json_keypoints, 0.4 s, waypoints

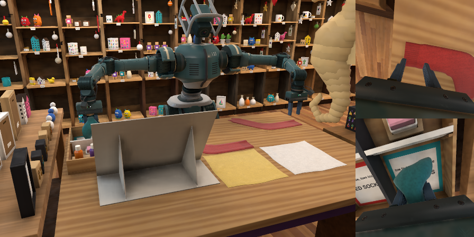R 330 -653 87, 0 1 -100, -2 -100 -1, 33. L 415 422 66, 0 0 -100, -3 -100 0, 43. Base. Camera 1632 -662 560, -90 30 -33, 32 95 -1
{"right": {"points": [330.3, -653.8, 206.6, 330.7, -626.2, 86.8, 329.6, -679.3, 86.4]}, "left": {"points": [415.3, 422.5, 185.5, 414.4, 390.2, 65.7, 416.0, 453.6, 65.4]}, "base": [0.0, 0.0, 0.000]}

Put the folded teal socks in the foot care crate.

{"right": {"points": [330.1, -654.4, 193.6, 330.5, -627.1, 73.8, 329.5, -680.0, 73.4]}, "left": {"points": [415.2, 422.6, 185.4, 414.3, 390.3, 65.6, 415.9, 453.7, 65.3]}, "base": [0.0, -0.1, 0.000]}
